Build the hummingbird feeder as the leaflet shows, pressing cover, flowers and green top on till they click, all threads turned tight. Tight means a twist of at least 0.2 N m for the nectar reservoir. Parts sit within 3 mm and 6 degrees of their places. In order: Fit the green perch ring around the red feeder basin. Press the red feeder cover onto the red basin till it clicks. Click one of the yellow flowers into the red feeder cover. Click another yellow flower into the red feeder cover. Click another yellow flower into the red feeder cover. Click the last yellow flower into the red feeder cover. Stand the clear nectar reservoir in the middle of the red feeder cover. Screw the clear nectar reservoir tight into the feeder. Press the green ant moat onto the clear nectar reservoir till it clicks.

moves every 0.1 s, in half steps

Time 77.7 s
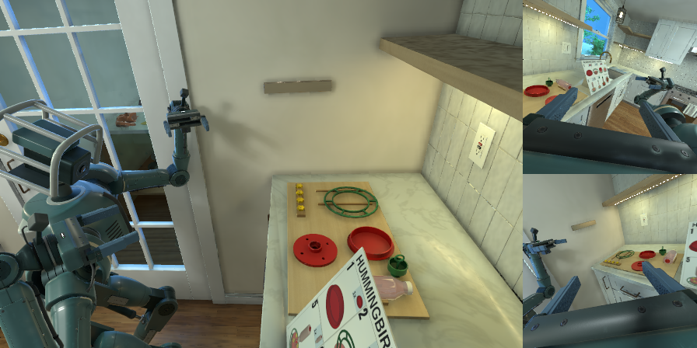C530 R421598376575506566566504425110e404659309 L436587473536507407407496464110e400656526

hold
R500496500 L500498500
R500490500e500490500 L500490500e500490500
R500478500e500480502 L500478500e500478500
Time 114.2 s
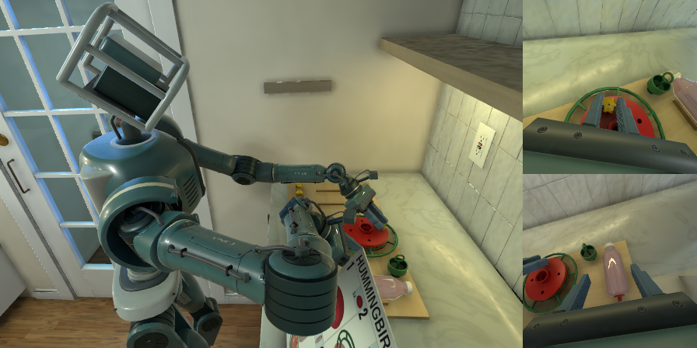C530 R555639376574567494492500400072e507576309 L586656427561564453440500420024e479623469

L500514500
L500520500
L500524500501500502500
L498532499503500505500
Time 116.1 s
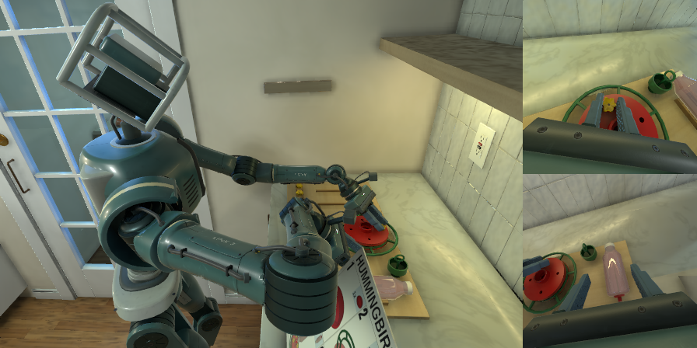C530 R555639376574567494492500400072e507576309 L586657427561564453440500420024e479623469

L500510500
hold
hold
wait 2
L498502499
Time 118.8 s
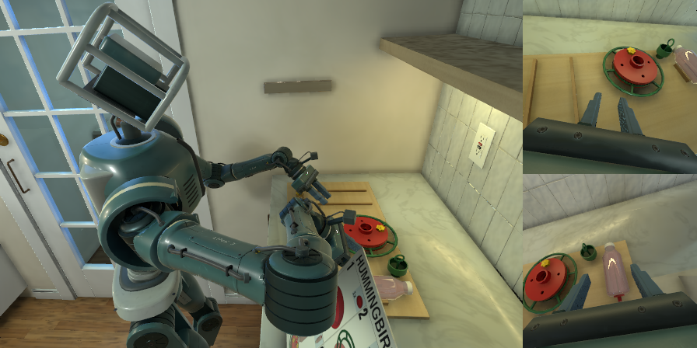C530 R555639376574567494492500400072e507576309 L546653462569563464454500411031e444646501

L420508571500490500500
L423512570500490500500
L434528561500492500500
L450544546500494500500
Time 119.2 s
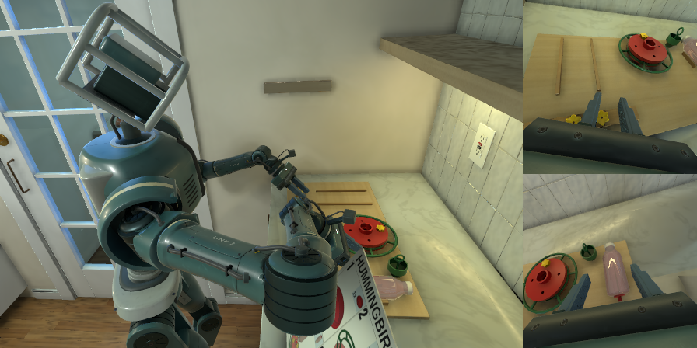C530 R554639376574567494492500400072e507576309 L531658475571563469460500408031e425646511

L472542526
L492532508
hold
L500506500
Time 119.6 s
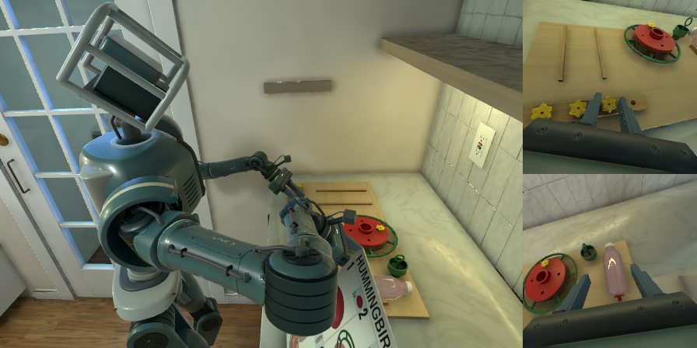C530 R555639376574567494492500400072e507576309 L528663478571563469460500408031e419647512

hold
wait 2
L500500500500500500482
hold
hold
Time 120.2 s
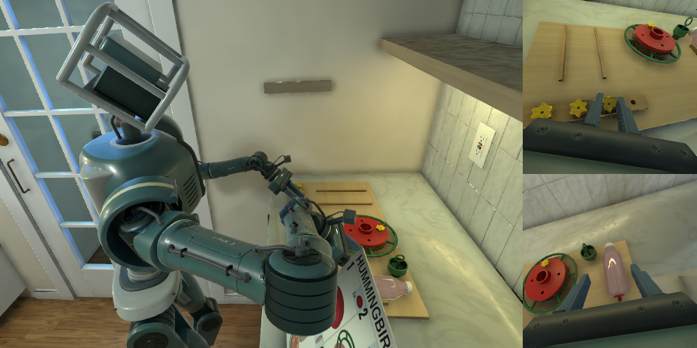C530 R555639376574567494492500400072e507576309 L528663478571563469460500408024e418647512

hold
L500494500
L500484500
L509470488500502500500
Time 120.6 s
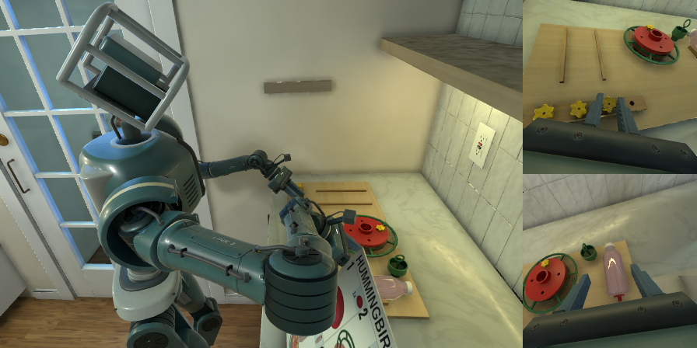C530 R555639376574567494492500400072e507576309 L528661477571563469460500408024e419647512

L523454469500506500500
L537456448500510500500
L551474429499514502500
L560488419500516500500
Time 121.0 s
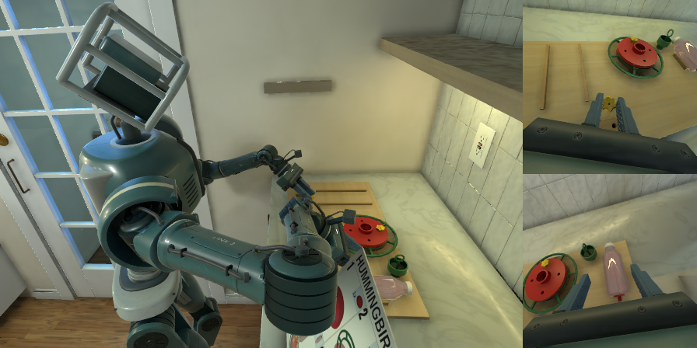C530 R554639376574567494492500400072e507576309 L538653465568564463453500412024e432646509

L562490417500516500500e580500449
L560492417500516500500
L559492415500516500500
L560490417499516498500
